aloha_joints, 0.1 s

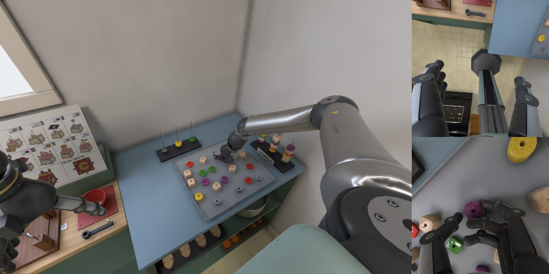R joints 83 60 -119 84 -36 -10 -124, 599 -454 19, 37 -3 -93, -52 -84 -18, 10, tips 0 -43 145, 23 13 146, 0 -15 123, -23 -20 110. L joints 138 34 -112 130 -69 34 -85, 389 132 365, 0 0 -100, 0 -100 0, 126, tips 0 76 145, 23 -74 147, 0 -74 147, -23 -74 147. Torso joints 844. Base. Head -32 42. Camera 126 -46 728, 63 -39 -67, -53 -85 0
[2.410, 0.592, -1.951, 2.273, -1.209, 0.593, -1.484, 1.00, 0.000, 0.076, 0.145, 0.023, -0.074, 0.147, 0.000, -0.074, 0.147, -0.023, -0.074, 0.147, 1.452, 1.047, -2.075, 1.459, -0.627, -0.180, -2.156, 0.08, 0.000, -0.043, 0.145, 0.023, 0.013, 0.146, 0.000, -0.015, 0.123, -0.023, -0.020, 0.110, 0.844, 0.000, 0.000, 0.000, -0.554, 0.728]

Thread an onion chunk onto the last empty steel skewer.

[2.410, 0.592, -1.951, 2.272, -1.209, 0.593, -1.485, 1.00, 0.000, 0.076, 0.145, 0.023, -0.074, 0.147, 0.000, -0.074, 0.147, -0.023, -0.074, 0.147, 1.452, 1.048, -2.075, 1.460, -0.626, -0.181, -2.157, 0.05, 0.000, -0.037, 0.145, 0.023, 0.013, 0.146, 0.000, -0.015, 0.123, -0.023, -0.020, 0.110, 0.844, 0.000, 0.000, 0.000, -0.554, 0.729]
